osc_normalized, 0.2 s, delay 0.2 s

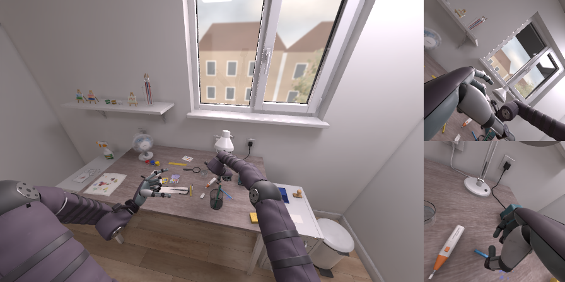R 749 79 69, 4 9 -100, 80 -59 -2, 8, tips 16 25 121, 16 60 123, 6 35 80, -9 32 70, -22 32 62. L 469 306 316, 47 -88 9, -85 -48 -23, 82, tips 15 25 137, 15 -109 141, 7 -35 80, -9 -32 70, -22 -32 63. Camera 62 19 814, 84 16 -52, 19 -98 0

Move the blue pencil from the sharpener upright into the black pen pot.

[-0.016, 0.017, -0.058, -0.050, 0.045, 0.003, 0.86, 0.000, 0.000, 0.000, 0.000, 0.000, 0.000, 0.000, 0.000, 0.000, 0.000, 0.000, 0.000, 0.000, 0.000, 0.000, 0.000, 0.000, 0.000, 0.000, 0.000, 0.000, -0.43, 0.000, 0.000, 0.000, 0.000, 0.000, 0.000, 0.000, 0.000, 0.000, 0.000, 0.000, 0.000, 0.000, 0.000, 0.000]
